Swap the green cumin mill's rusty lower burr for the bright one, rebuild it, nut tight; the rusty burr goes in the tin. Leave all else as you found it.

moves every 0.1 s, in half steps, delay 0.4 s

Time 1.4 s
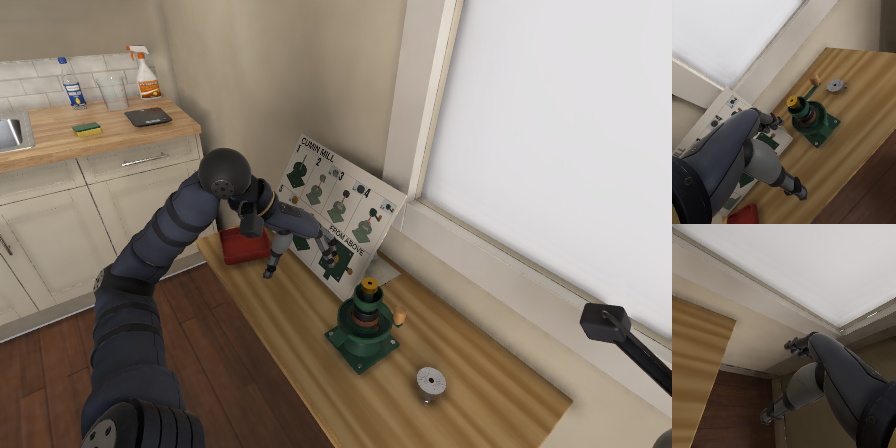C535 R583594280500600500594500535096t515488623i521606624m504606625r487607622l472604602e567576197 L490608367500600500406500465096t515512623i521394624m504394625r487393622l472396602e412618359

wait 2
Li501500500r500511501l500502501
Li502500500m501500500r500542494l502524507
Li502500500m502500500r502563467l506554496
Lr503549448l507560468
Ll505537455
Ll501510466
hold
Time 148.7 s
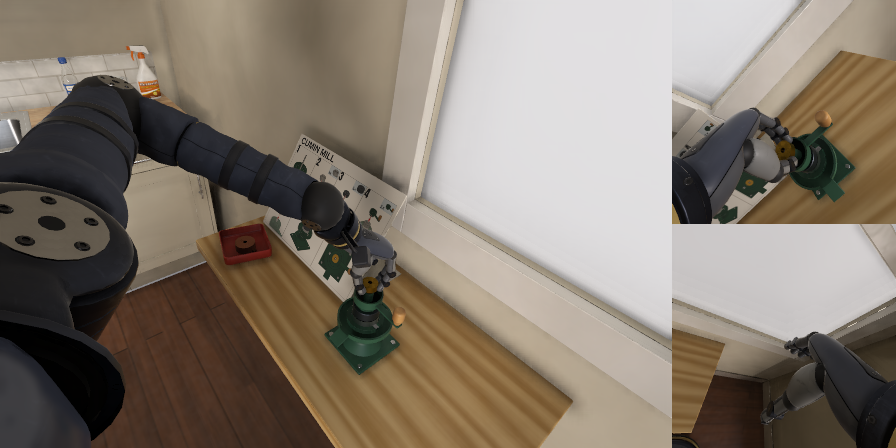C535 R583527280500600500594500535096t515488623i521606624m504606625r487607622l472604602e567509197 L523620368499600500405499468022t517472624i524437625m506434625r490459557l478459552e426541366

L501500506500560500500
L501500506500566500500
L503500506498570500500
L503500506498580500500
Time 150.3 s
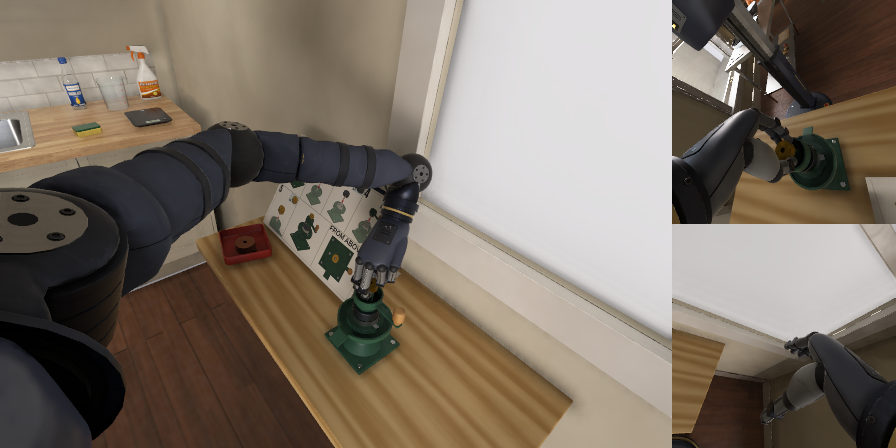C535 R583527281500600500594500535096t515488623i521606624m504606625r487607622l472604602e567510197 L522620369501600500566500575022t516472624i524437625m506434625r490457556l478458551e468556368

hold
L502500498
hold
hold
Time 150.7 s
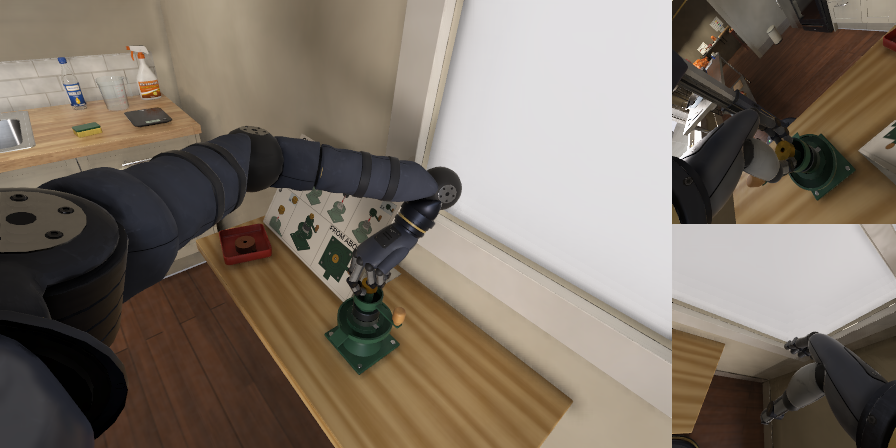C535 R583527281500600500594500535096t515488623i521606624m504606625r487607622l472604602e567510197 L523620369499600500589501546022t515472624i524437626m506433626r490457556l478458551e472556367

hold
hold
L503498496500492500500t499492498i499503499m500505498
L503498494500480498500t500499500i500501500m500501500
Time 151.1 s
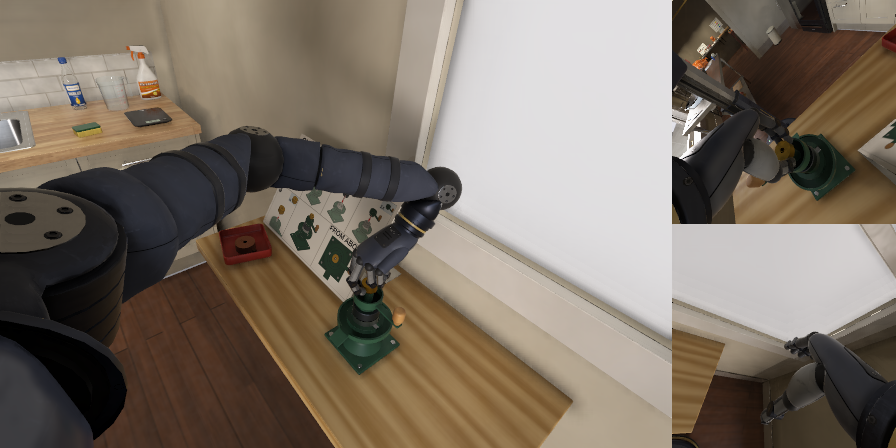C535 R583527281500600500594500535096t515488623i521606624m504606625r487607622l472604602e567510197 L523620369499600500589501546022t514472624i524437625m506433626r490457556l478458551e472556367

L503500494500458498500t500501500i500499500m500499500
L503500494500436500500t500503500i500497500m500498500
L503500496500412500500t500503500i500496500m500497500
L502500498500398500500t500505500i499493500m500495500r500501502l500501501
L500498500500392500500t501504500i499494499m500497499r500502504l500501503e427488510
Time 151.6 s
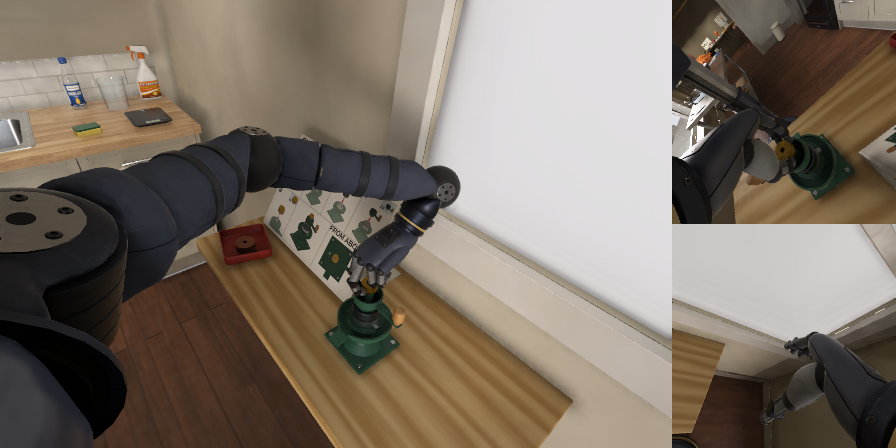C535 R583527281500600500594500535096t515488623i521606624m504606625r487607622l472604602e567510197 L523620369500600500584500555024t514473624i524436626m506432626r490457556l478458551e471557367

L498498502500390498500t501502500r500504505l500501503
L496498501500388498500i500499500r500501505l501501506
L498498500500388500500r500500504l501501504
L500498498500390500500r500499503l500500503
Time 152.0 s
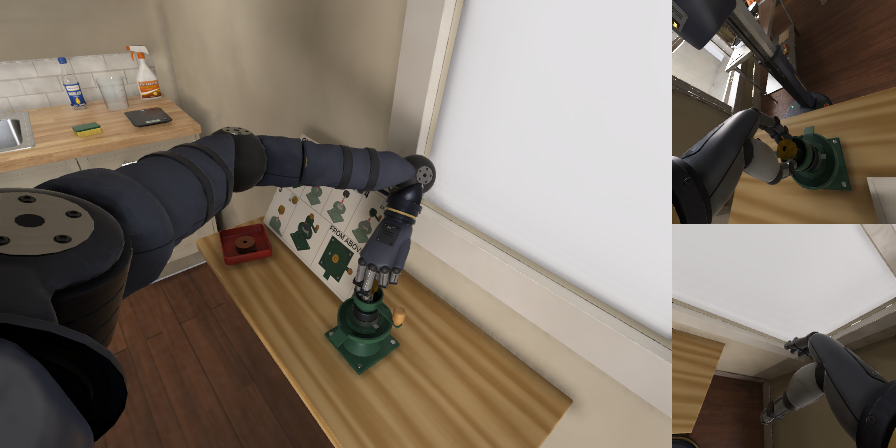C535 R584527280500600500594500535096t515488623i521606624m504606625r487607622l472604602e567510197 L524620368499600500531500595034t514478624i524429626m506428626r490457557l478459552e460557369

L500500498500392498500r500500502l500500502
L498498498500404498500r500500502
L498498500500416498500
L500500500502424498500
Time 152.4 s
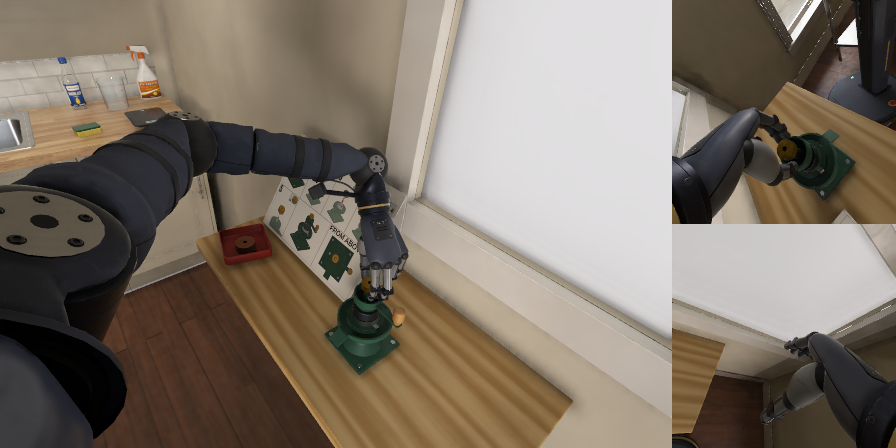C535 R583527281500600500594500535096t515488623i521606624m504606625r487607622l472604602e567510197 L523620369499600500450499587037t515479624i524427626m506427625r490459563l479460557e440550369

L500500498502434498500
L500500498500442500500
L500500498498446500500r500501501
L500500498500444500500
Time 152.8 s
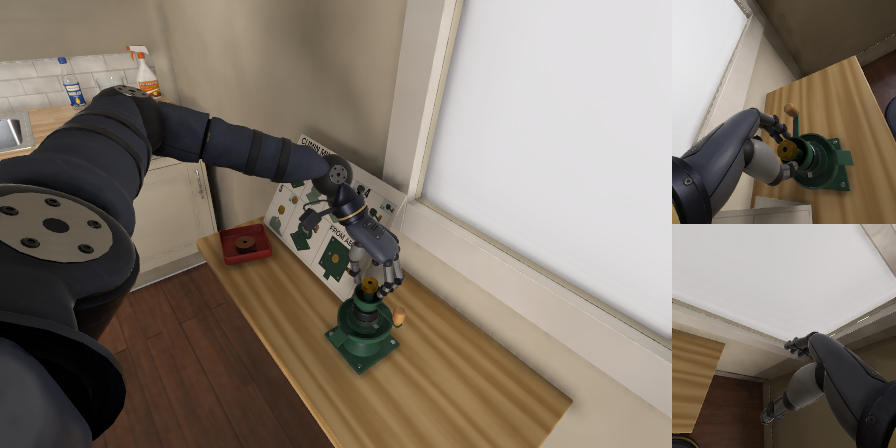C535 R583527280500600500594500535096t515488623i521606624m504606625r487607622l472604602e567510197 L523620369499600500406499534036t515479624i524427626m506427625r490459565l478460559e428542367

L500500498500442500500
L502498500500440500500
L502498502500438500500
L502500502502428500500
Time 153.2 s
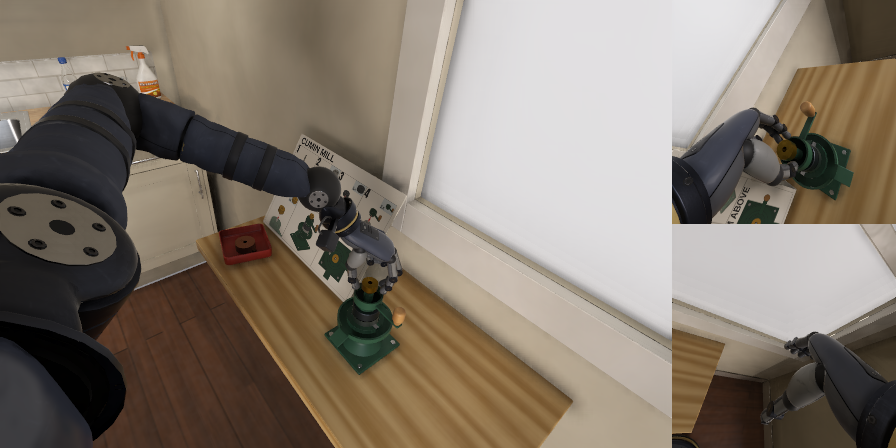C535 R583527280500600500594500535096t515488623i521606624m504606625r487607622l472604602e567510197 L523620368499600500400499491036t515479624i524427626m506427625r490460566l478460559e426540366

L502500500502410500500
L502498500500398500500e565546516
L500500500500392500500
L502500500502390502500
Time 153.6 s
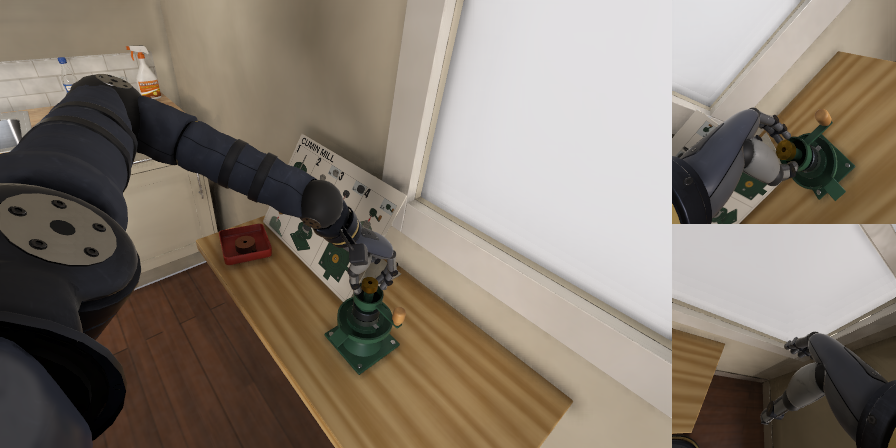C535 R583527280500600500594500535096t515488623i521606624m504606625r487607622l472604602e567510197 L523620368499600499415499448036t515479624i524427626m506427625r490460566l478460559e428543367

L500502500500390502500e599550503
L500500498500410502500
L500500498501454504500
hold
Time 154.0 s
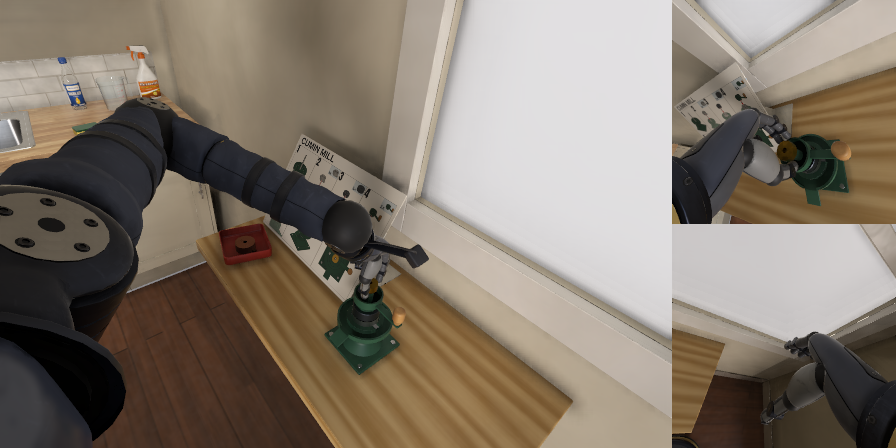C535 R583527280500600500594500535096t515488623i521606624m504606625r487607622l472604602e567510197 L523620368501600499475500403036t515479624i524427626m506427625r490460566l478460559e444553369

hold
hold
hold
L500500500500498500500t500497500i500504500m500502500
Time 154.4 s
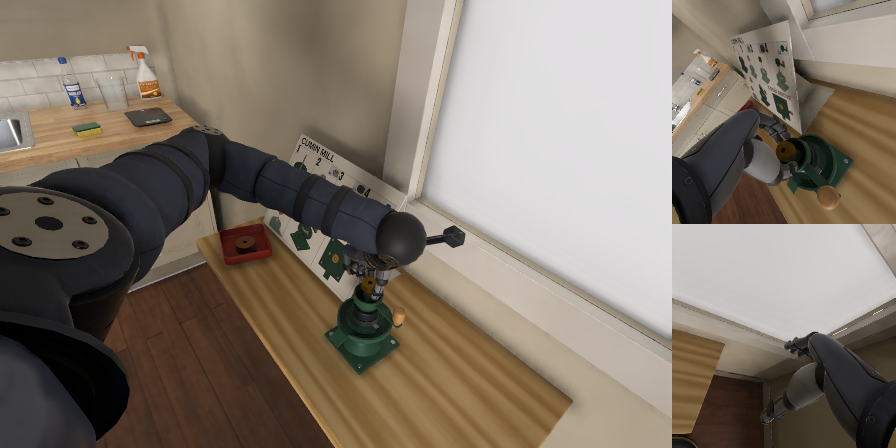C535 R584527280500600500594500535096t515488623i521606624m504606625r487607622l472604602e567510197 L524620369500600500525500403036t515479624i524427626m506427625r490460566l478460559e454558369

Lt500495500i500506500m500504500
L500500498i500506499
Lt500501500i500506499m500504500
Li500505500m500504500
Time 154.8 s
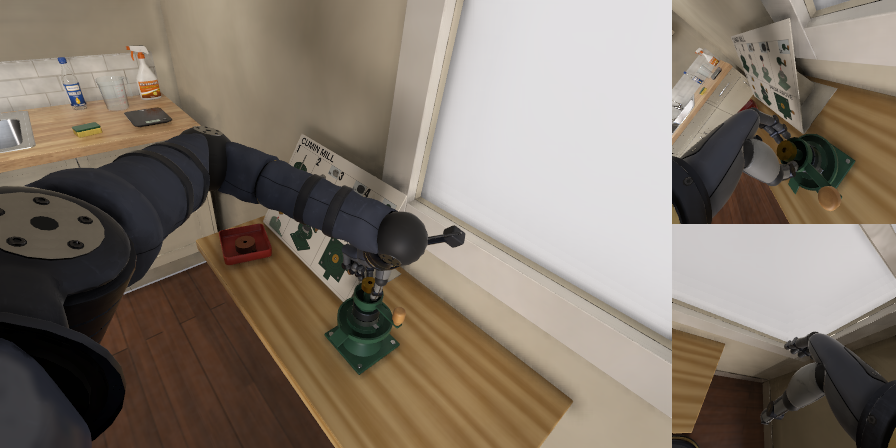C535 R583527280500600500594500535096t515488623i521606624m504606625r487607622l472604602e567510197 L523620368500600500526500403036t515479624i524428626m506427625r490460566l478460559e455558369

Li500499500m500504500
Lm500504500
Lt500499500i500501500m500499500
Lt501493499i499505499m500502499r500499499
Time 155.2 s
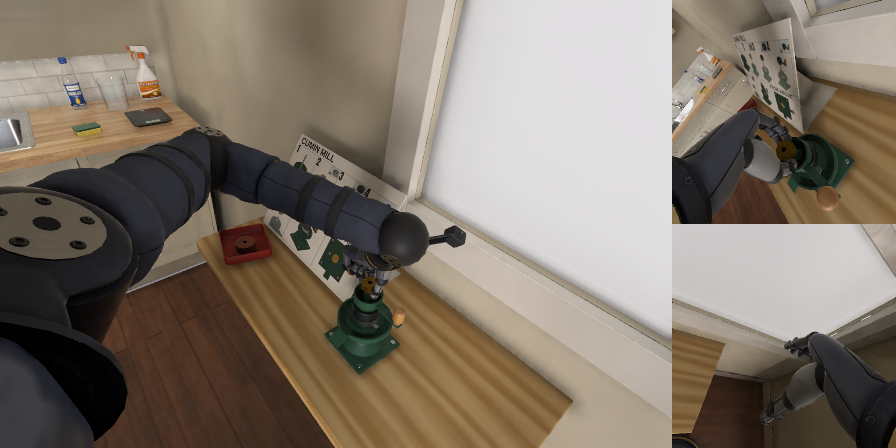C535 R583527280500600500594500535096t515488623i521606624m504606625r487607622l472604602e567510197 L523620368500600500526500404028t515476624i524434625m506432625r490460566l478460559e455558369

Lt501491498i499506499m500503498r500500497l500500497
L500500500500506500500t501494499m500503499l501500497
L500500500500536500500t500493499m500503499r500500497
L500500500500572500500t500492499i499506499m500504499r500500497l501499498
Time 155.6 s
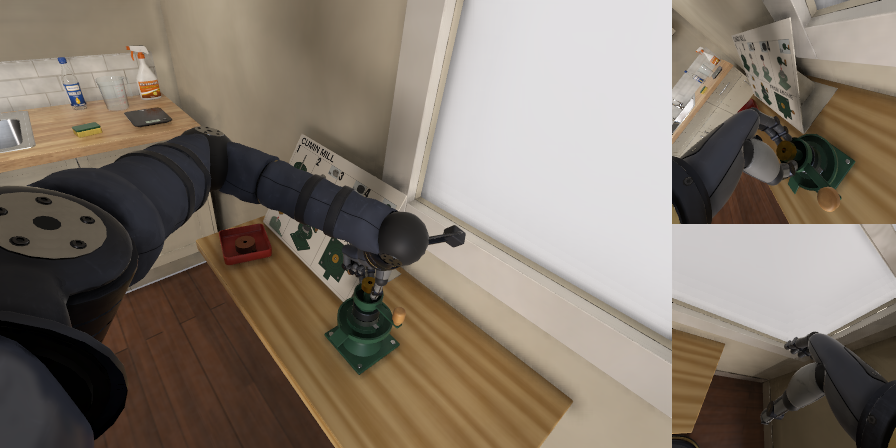C535 R583527281500600500594500535096t515488623i521606624m504606625r487607622l472604602e567510197 L523620368500600500526500404028t515477624i524434625m506434625r490460566l478460559e455558369

L500500500498594498500t500490498r500500497l500500498
L500500500498604498500t501489498m500504499r500500497l500500498
L500500498500610500500t501487497i499507498m500505499r500500497l500500498
L500500500500610500500t501486496m500505498l500499498
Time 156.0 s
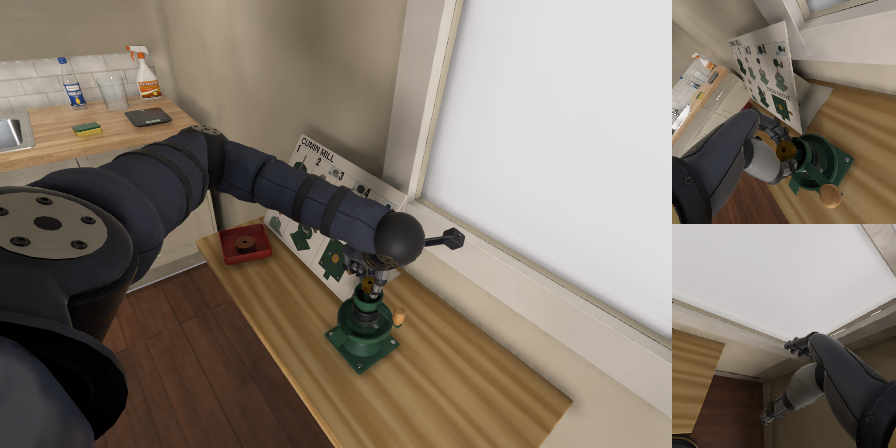C535 R584527280500600500594500535096t515488623i521606624m504606625r487607622l472604602e567510197 L523620368500600500508500400025t515475624i524435625m506435625r490460563l479460556e448555369

L498500500500594498500i499508497m500506498r500499498l500499498
L498500500500576498500l500499498
L500500500500566498500t500486497r500499498
L500500500498562498500
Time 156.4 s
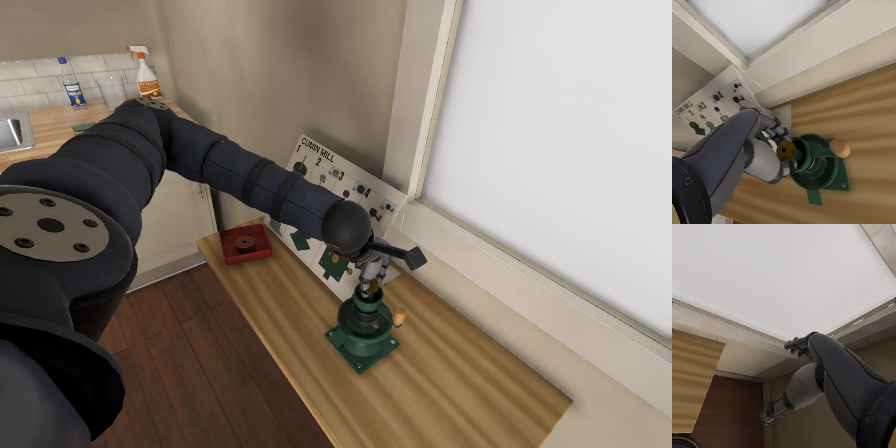C535 R583527280500600500594500535096t515488623i521606624m504606625r487607622l472604602e567510197 L523620368499600500435499424024t515475624i523436626m506435625r490460559l479460553e431545367

L498500500498558500500
L500500502500556500500i499508498r499498499
L500500502500556500500
L500500502500558500500
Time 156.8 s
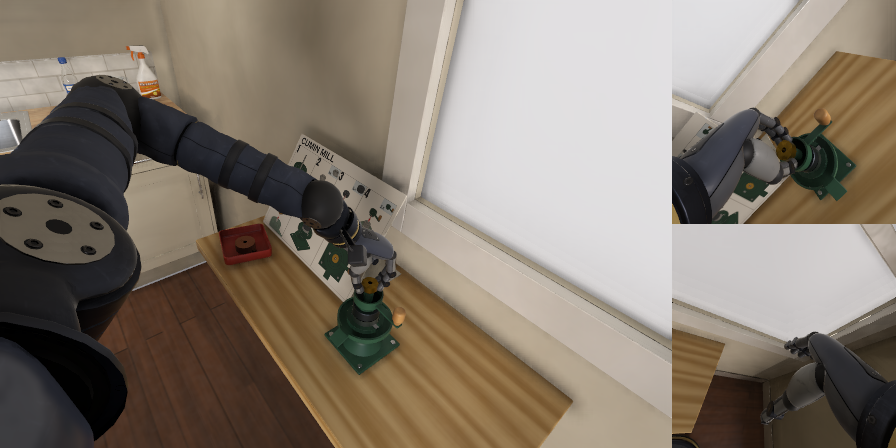C535 R583527280500600500594500535096t515488623i521606624m504606625r487607622l472604602e567510197 L523620368499600500404499472024t515474624i524436625m506435625r490459557l478459551e426540366

L500500502500564500500
L500500500500568498500
L500500500500576498500
L500500500500592500500
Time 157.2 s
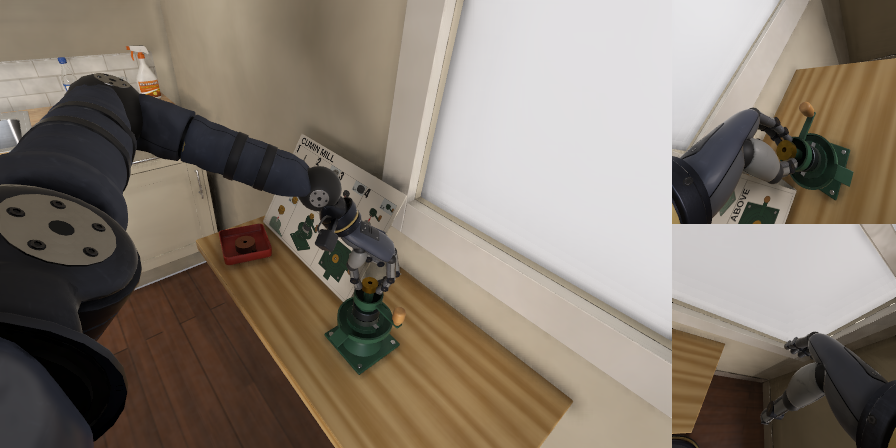C535 R583527280500600500594500535096t515488623i521606624m504606625r487607622l472604602e567510197 L523620368499600500401499514024t516474624i524435625m506435625r490457556l478459551e427542366

L502500502500606502500t498487497e580540514
L502500502500612502500
L502500500500612502500
L500500500500612502500
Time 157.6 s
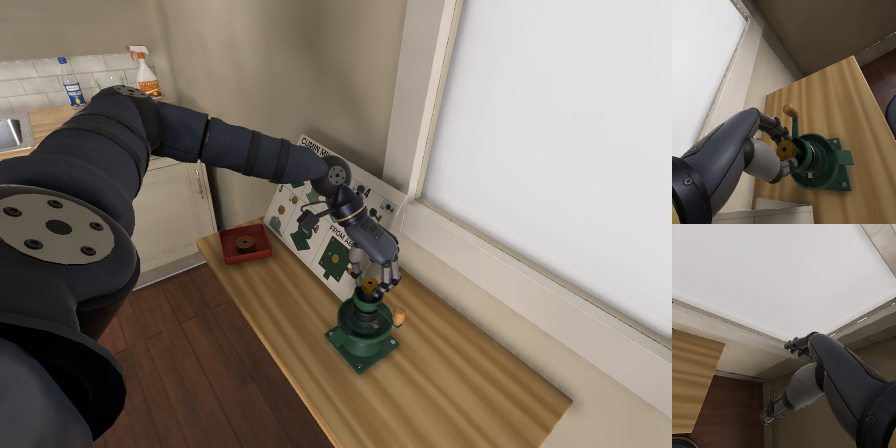C535 R583527280500600500594500535096t515488623i521606624m504606625r487607622l472604602e567510197 L523620368501600500422500563024t516474624i524435625m506435625r490457556l478459551e436548368

L500500500500612502500e594520494
L500500500503612504500
L500500500503612504500
L500500502502612502500
